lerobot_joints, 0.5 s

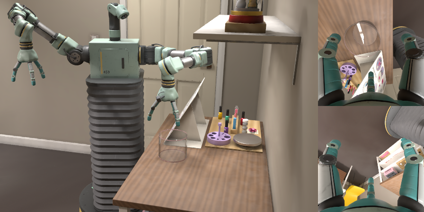R joints -8 129 12 118 -80 88 94, 354 -382 328, 0 0 -100, 0 100 0, 142, tips 0 -82 147, 71 41 147, -71 41 147. L joints 100 48 -99 94 -117 106 -76, 523 289 192, -1 0 -100, 4 -100 0, 142, tips 0 82 147, 71 -41 147, -71 -41 147. Torso joints 373. Base. Camera 1986 242 730, -95 1 -31, 0 100 1
{"right_j1.pos": -7.9, "right_j2.pos": 129.0, "right_j3.pos": 11.8, "right_j4.pos": 118.0, "right_j5.pos": -80.1, "right_j6.pos": 88.0, "right_j7.pos": 94.0, "right_grip.pos": 100, "right_thumb_x.pos": 0.0, "right_thumb_y.pos": -81.8, "right_thumb_z.pos": 146.7, "right_index_x.pos": 70.7, "right_index_y.pos": 40.8, "right_index_z.pos": 146.7, "right_middle_x.pos": -70.7, "right_middle_y.pos": 40.8, "right_middle_z.pos": 146.7, "left_j1.pos": 99.7, "left_j2.pos": 47.9, "left_j3.pos": -99.0, "left_j4.pos": 94.1, "left_j5.pos": -117.1, "left_j6.pos": 106.3, "left_j7.pos": -75.7, "left_grip.pos": 100, "left_thumb_x.pos": 0.0, "left_thumb_y.pos": 82.0, "left_thumb_z.pos": 146.6, "left_index_x.pos": 71.1, "left_index_y.pos": -41.0, "left_index_z.pos": 146.5, "left_middle_x.pos": -71.1, "left_middle_y.pos": -41.0, "left_middle_z.pos": 146.5, "t1.pos": 373.0, "forward.pos": 0.0, "left.pos": 0.0, "turn_left.pos": 0.0}

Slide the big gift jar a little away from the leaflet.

{"right_j1.pos": -7.9, "right_j2.pos": 129.0, "right_j3.pos": 11.8, "right_j4.pos": 118.0, "right_j5.pos": -80.1, "right_j6.pos": 88.0, "right_j7.pos": 94.0, "right_grip.pos": 100, "right_thumb_x.pos": 0.0, "right_thumb_y.pos": -81.8, "right_thumb_z.pos": 146.7, "right_index_x.pos": 70.7, "right_index_y.pos": 40.8, "right_index_z.pos": 146.8, "right_middle_x.pos": -70.7, "right_middle_y.pos": 40.8, "right_middle_z.pos": 146.8, "left_j1.pos": 96.1, "left_j2.pos": 49.7, "left_j3.pos": -99.8, "left_j4.pos": 91.7, "left_j5.pos": -118.0, "left_j6.pos": 102.2, "left_j7.pos": -77.8, "left_grip.pos": 100, "left_thumb_x.pos": 0.0, "left_thumb_y.pos": 82.0, "left_thumb_z.pos": 146.6, "left_index_x.pos": 71.1, "left_index_y.pos": -41.0, "left_index_z.pos": 146.5, "left_middle_x.pos": -71.1, "left_middle_y.pos": -41.0, "left_middle_z.pos": 146.5, "t1.pos": 373.0, "forward.pos": 0.0, "left.pos": 0.0, "turn_left.pos": 0.0}
